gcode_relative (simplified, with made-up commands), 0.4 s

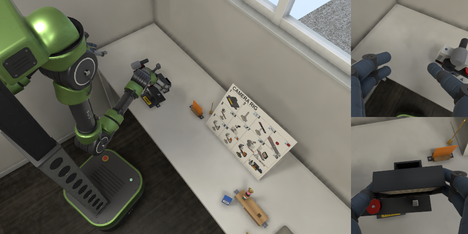R 523 -159 1033, 59 -23 -77, -34 -94 2, 82, tips 0 -50 145, 12 49 147, -12 49 147. L 417 174 1142, 76 10 -64, 14 -99 0, 53, tips 0 36 146, 12 -35 146, -12 -35 147. Base. Camera -137 -771 2124, 41 33 -85, 62 -78 0

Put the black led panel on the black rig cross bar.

T1 G91 G1 X-5.0 Y-0.6 Z-8.7 A0.1 B-0.1 C0.3 S66.8
T2 G91 G1 X0.3 Y0.1 Z-0.1 A0.0 B0.0 C0.0 S54.2
